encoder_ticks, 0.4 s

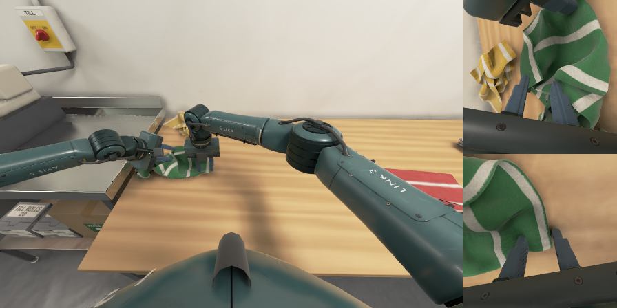R joints 82 -10 -93 50 -95 84 55, 512 97 838, -1 1 -100, 9 -100 -1, 35. L joints 78 65 -93 112 -121 37 -60, 536 225 886, 62 -35 -70, -62 34 -71, 30. Torso joints 348. Base. Head 0 43. Camera 112 0 1281, 73 0 -68, 0 -100 0
2980,1931,994,2612,969,3001,2678,35,2937,2790,992,3319,673,2472,1368,30,348,0,0,2048,2049,2538

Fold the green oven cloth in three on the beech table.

2981,1930,995,2609,970,3002,2676,35,2959,2765,956,3294,666,2456,1386,30,346,0,0,2048,2049,2538
